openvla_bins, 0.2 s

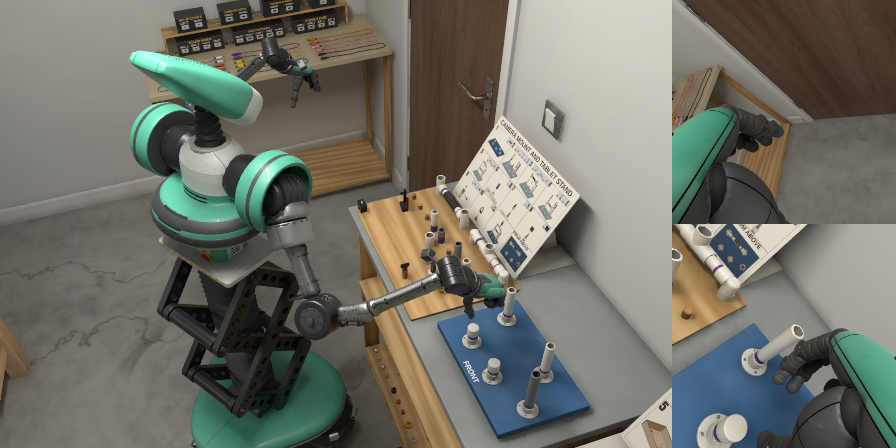R 345 200 1465, 12 75 65, 82 -44 36, 42, tips 15 18 124, 24 75 125, 6 75 125, -10 40 66, -21 39 60. L -97 -410 1964, 7 75 66, -63 55 -55, 96, tips 15 12 123, 21 -106 124, 4 -106 125, -12 -107 122, -28 -104 102. Base. Camera 1298, -7 -75 -66

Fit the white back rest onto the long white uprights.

130 103 158 129 132 133 112 128 128 128 128 128 128 128 128 128 128 128 128 128 128 128 128 128 128 128 128 128 255 128 128 128 128 128 128 128 128 128 128 128 128 128 128 128 128 128 128
